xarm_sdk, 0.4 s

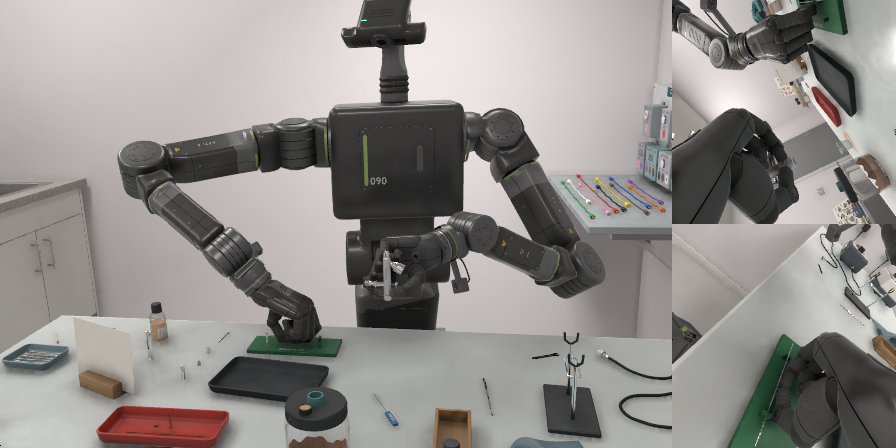R 316 -206 4, 1 6 -100, 11 99 6, 0, tips 18 39 106, 19 52 107, 7 44 69, -10 41 62, -21 40 56. L 446 -46 152, 91 -33 -24, 34 94 0, 0, tips 18 -35 106, 19 -54 108, 7 -45 63, -10 -43 56, -22 -42 51. Base. Camera 1378 -68 502, -97 -5 -24, -4 100 -4
right.set_servo_cartesian([316.2, -206.2, 3.8, 176.6, -0.1, 173.8])
right.set_gripper_position(0)
right.move_thumb(17.6, 38.6, 105.8)
right.move_index(19.2, 51.9, 107.3)
right.move_middle(6.8, 43.8, 69.2)
right.move_ring(-9.5, 40.9, 61.7)
right.move_little(-21.4, 39.7, 55.7)
left.set_servo_cartesian([445.6, -45.6, 151.9, -179.7, 75.9, 160.2])
left.set_gripper_position(0)
left.move_thumb(18.1, -35.0, 106.0)
left.move_index(19.0, -54.5, 107.7)
left.move_middle(6.6, -45.3, 62.9)
left.move_ring(-10.0, -42.7, 55.9)
left.move_little(-22.0, -41.6, 50.5)
base.move(0.0, 0.0, 0.0)

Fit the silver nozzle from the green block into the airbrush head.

right.set_servo_cartesian([316.6, -206.6, 6.5, 176.6, -0.1, 173.8])
right.set_gripper_position(5)
right.move_thumb(17.6, 40.4, 104.9)
right.move_index(19.2, 51.0, 107.1)
right.move_middle(6.7, 43.8, 69.0)
right.move_ring(-9.6, 41.0, 61.6)
right.move_little(-21.2, 39.7, 55.6)
left.set_servo_cartesian([445.7, -45.4, 151.9, -179.6, 75.9, 160.3])
left.move_thumb(20.7, -55.0, 94.9)
left.move_index(23.8, -33.5, 89.7)
left.move_middle(6.6, -45.4, 63.0)
left.move_ring(-10.5, -42.2, 56.5)
left.move_little(-21.5, -41.6, 50.9)
